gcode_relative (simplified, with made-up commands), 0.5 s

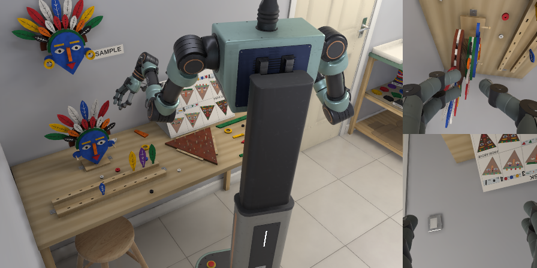R 527 -239 1225, 77 19 -60, -15 98 12, 126, tips 0 -75 146, 12 74 147, -12 74 147. L 489 486 1079, -13 62 -77, -94 -32 -9, 22, tips 0 20 145, 12 -19 147, -12 -19 146. Base. Camera -1028 451 1979, 79 -18 -58, -22 -98 1

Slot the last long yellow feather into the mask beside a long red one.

T1 G91 G1 X-0.4 Y0.4 Z0.2
T2 G91 G1 X-86.9 Y-33.7 Z-72.3 A-11.9 B-1.3 C0.0 S22.4
